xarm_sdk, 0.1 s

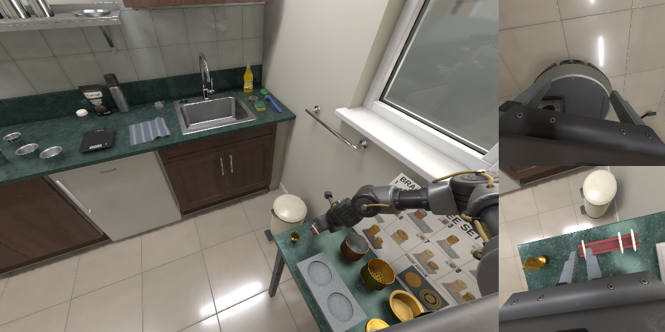R 497 -393 871, 37 6 -93, 17 -99 0, 16. L 15 312 523, 11 -2 -99, 97 -21 11, 110. Base. Camera 130 -18 1622, 71 -16 -69, -22 -98 0
right.set_servo_cartesian([496.9, -393.3, 870.7, 179.8, -21.8, 9.6])
right.set_gripper_position(124)
left.set_servo_cartesian([14.8, 311.7, 522.7, 173.5, 0.0, 77.7])
left.set_gripper_position(850)
base.move(0.0, 0.0, 0.0)

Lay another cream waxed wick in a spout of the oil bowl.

right.set_servo_cartesian([514.9, -392.7, 849.6, 179.8, -21.8, 9.6])
left.set_servo_cartesian([14.7, 311.8, 522.7, 173.5, 0.0, 77.7])
